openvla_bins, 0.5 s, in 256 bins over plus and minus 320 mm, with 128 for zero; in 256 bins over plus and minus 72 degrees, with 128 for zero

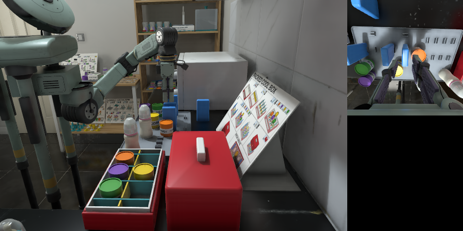R -21 -83 1038, 3 94 35, -4 35 -94, 35. Base. Camera 451, -3 -94 -35

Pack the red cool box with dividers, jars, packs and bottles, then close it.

128 133 130 128 129 128 75 128 128 128
